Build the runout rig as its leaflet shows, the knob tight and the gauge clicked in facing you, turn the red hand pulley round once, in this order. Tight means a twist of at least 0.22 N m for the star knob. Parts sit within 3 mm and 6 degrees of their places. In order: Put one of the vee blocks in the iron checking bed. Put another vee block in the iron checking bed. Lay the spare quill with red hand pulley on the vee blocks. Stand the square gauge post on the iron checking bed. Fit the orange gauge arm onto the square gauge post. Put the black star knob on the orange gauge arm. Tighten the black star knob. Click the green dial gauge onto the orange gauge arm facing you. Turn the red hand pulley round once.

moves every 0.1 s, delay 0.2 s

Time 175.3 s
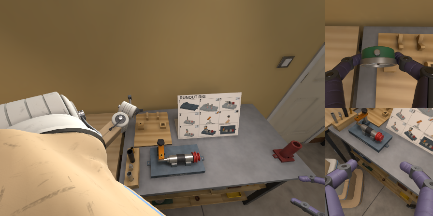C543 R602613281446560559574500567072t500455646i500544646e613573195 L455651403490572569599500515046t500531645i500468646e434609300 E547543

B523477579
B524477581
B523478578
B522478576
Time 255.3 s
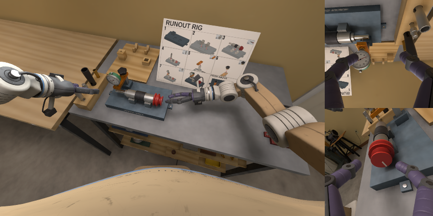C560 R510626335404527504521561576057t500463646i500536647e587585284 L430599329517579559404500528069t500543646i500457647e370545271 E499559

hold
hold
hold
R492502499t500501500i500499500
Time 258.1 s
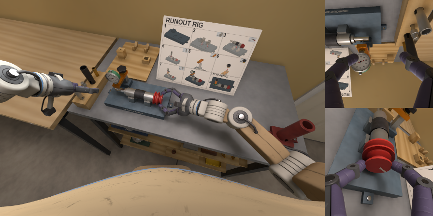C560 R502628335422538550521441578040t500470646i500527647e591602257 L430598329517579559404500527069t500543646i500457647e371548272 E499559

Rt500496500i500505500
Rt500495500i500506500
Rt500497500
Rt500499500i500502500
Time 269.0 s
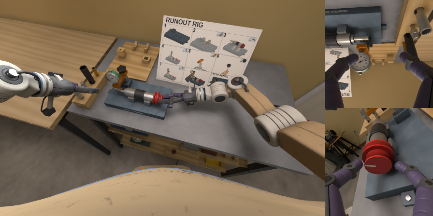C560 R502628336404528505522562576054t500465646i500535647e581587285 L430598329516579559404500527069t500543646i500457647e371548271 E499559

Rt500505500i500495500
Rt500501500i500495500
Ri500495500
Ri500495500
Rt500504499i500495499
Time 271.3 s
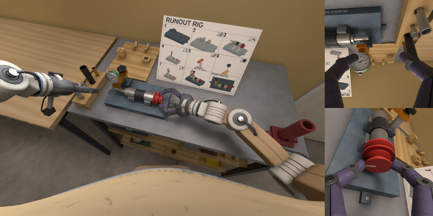C560 R502628335423537551521439576041t500470646i500528647e591603255 L430598329517579559404500527069t500543646i500457647e371548272 E499559

Rt500496500i500506500
Rt500499500i500504500
Ri500501500
R501499500495500502500
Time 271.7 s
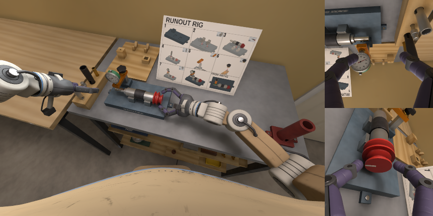C560 R502628335423537551521439576052t500465646i500533647e591603255 L430598329517579559404500527069t500543646i500457647e371548272 E499559

R501498501485499506500
R501498501475499510500
R502499501466498513500
R502499502461498515500
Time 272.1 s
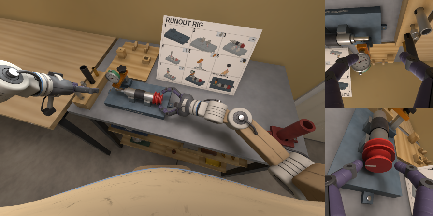C560 R502628336421538548523446581053t500465646i500534647e591602257 L430598329516579559404500527069t500543646i500457647e371548272 E499559

R502499502457499516500
R501499501457500516500
R502499500459500515500
R501499500462501514500
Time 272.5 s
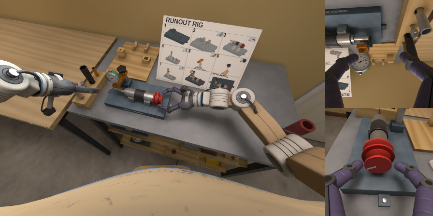C560 R502628336412540525528500596053t500465646i500534647e588597269 L430598329516579559404499527069t500543646i500457647e371548272 E499559

R501499500468501512500
R501499500479501508500
R501499499489500504500
R501499498
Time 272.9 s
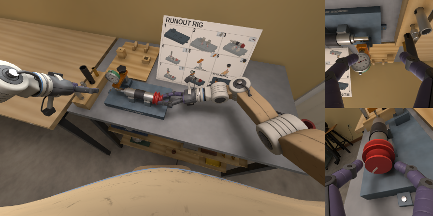C560 R502628336406532509524549584053t500465646i500534647e582590282 L430598329516579559404499527069t500543646i500457647e371548272 E499559

hold
hold
hold
Rt500505500i500495500
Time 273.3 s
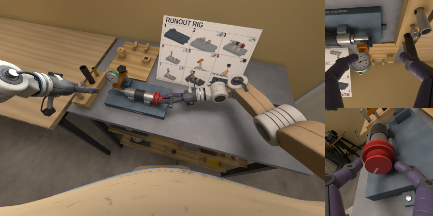C560 R502628336404527505521562576053t500465646i500534647e581587285 L430598329516579559404499527069t500543646i500457647e371548272 E499559

hold
Rt500505500i500495500
Rt500499500i500495500
Rt500499500i500495500
Rt500501500i500499500
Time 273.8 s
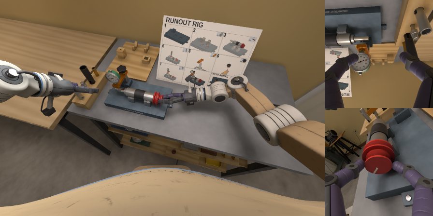C560 R502628336404527505521562576044t500469646i500530647e581587285 L430598329516579559404500527069t500543646i500457647e371548272 E499559

Rt500508499i500491498
Rt500514497i500483495
R501498498502500499500t500517495i500477492
R501498498510500496500
R501497498520499493500t500517495i500476492
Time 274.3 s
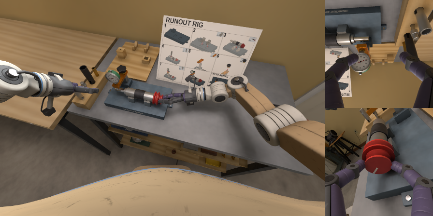C560 R502628336404527505521562576041t500470646i500527647e581587285 L430598329517579559404500527069t500543646i500457647e371548272 E499559

R501497497530499489500
R501497497537499486500
R501497497541499485500
R500498497542499485500
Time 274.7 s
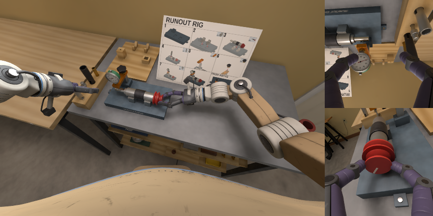C560 R502628336408537514526532591040t500471646i500527646e584592278 L430598329517579559404500528069t500543646i500457647e371548271 E499559

R500498496541500485500
R500498496539501485500e510512468
R500499496534502487500
R501499497527502491500t500512497i500482495
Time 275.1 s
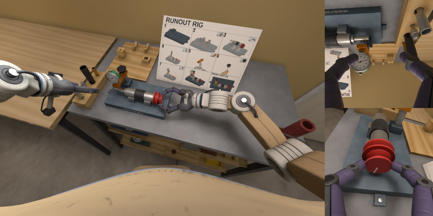C560 R502628336417542536526471592040t500471646i500527646e589599265 L430598329517579559404500527069t500543646i500457647e371548272 E499559

R501499498516501495500t500504499i500494499
Rt500499500i500501500
Rt500497500i500503500
Rt500495500i500505500
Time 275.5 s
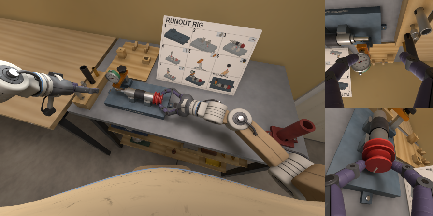C560 R502628335422538551522441578041t500470646i500527647e591603255 L430598329517579559404500527069t500543646i500457647e371548272 E499559

Rt500495500i500506500
Rt500498500
hold
Ri500501500
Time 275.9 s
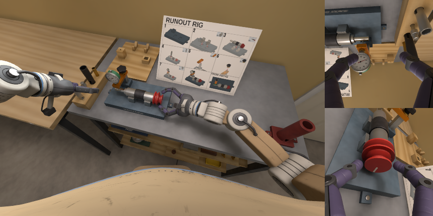C560 R502628335422537551522440577052t500464646i500533647e590603255 L430598329517579559404500527069t500543646i500457647e371548272 E499559

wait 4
R501499500
hold
hold
hold
R508495494t500498500i500502500
R516491489t500494500i500506500
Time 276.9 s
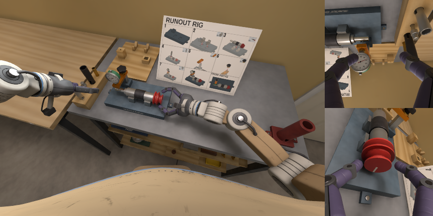C560 R502628336422537551522440577053t500465646i500535647e590603255 L430598329516579559404500527069t500543646i500457647e371548272 E499559

R522486486t500492500i500508500
R521482486
R520476486
R518471488
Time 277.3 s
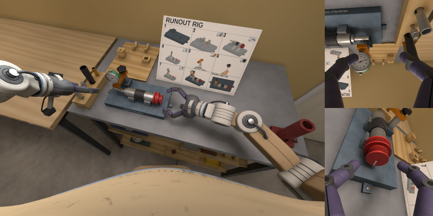C560 R508624332423538551522440577065t500458646i500540647e595602252 L430598329517579559404500528069t500543646i500457647e371548272 E499559

R514472490
R510477493
R506486495
R503493498
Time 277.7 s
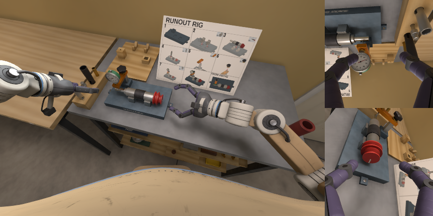C560 R514614327423538551522440577069t500457646i500542647e604599250 L430598329516579559404500527069t500543646i500457647e370548272 E499559

hold
hold
R500499499
hold
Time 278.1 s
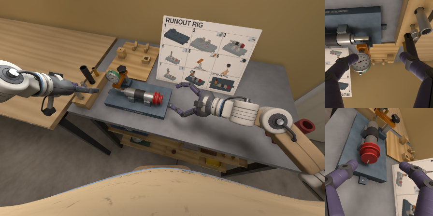C560 R515611327422537551522440577069t500457646i500542647e606598250 L430598329516579559404499527069t500543646i500457647e371548272 E499559

hold
hold
hold
hold
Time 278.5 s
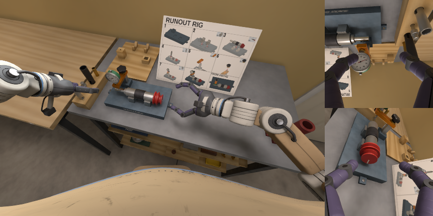C560 R515612327422537551522440577069t500457646i500542647e606598250 L430598329516579559404499527069t500543646i500457647e371548272 E499559

hold
hold
hold
hold
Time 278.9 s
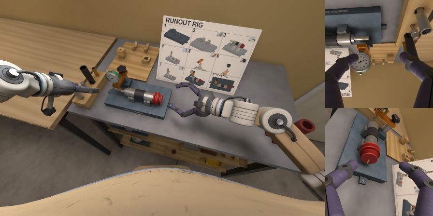C560 R515612327422537551522440577069t500457646i500542647e606598250 L430598329516579559404499527069t500543646i500457647e371548272 E499559

done
